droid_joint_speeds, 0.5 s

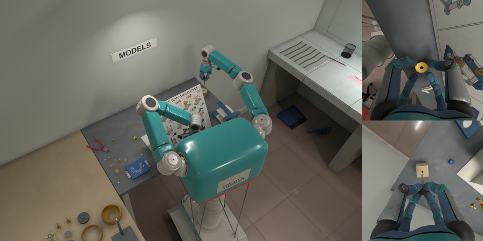R joints 93 38 -61 45 85 -104 -64, 617 -253 161, -2 0 -100, 0 100 0, 9, tips 0 -10 123, 11 0 124, 0 12 123, -12 0 123. L joints 112 26 -96 127 -90 63 160, 264 21 26, 8 -1 -100, 79 61 5, 31, tips 0 22 122, 23 0 122, 0 -23 122, -21 0 123. Torso joints 373. Base. Camera -627 569 1474, 57 -30 -77, -45 -89 2

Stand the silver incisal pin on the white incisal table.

[0.09, 0.56, -0.19, 1.00, 0.49, -0.01, 0.47, 1.00, 0.000, 0.000, 0.000, -0.002, 0.000, -0.002, 0.000, 0.000, 0.000, 0.000, 0.000, 0.000, 0.22, 0.42, 0.32, 0.07, 0.55, 0.22, -0.26, 0.73, 0.000, 0.001, 0.002, -0.002, 0.000, 0.001, 0.000, -0.002, 0.002, -0.006, 0.000, 0.000, 0.003, 0.000, 0.000, 0.000]
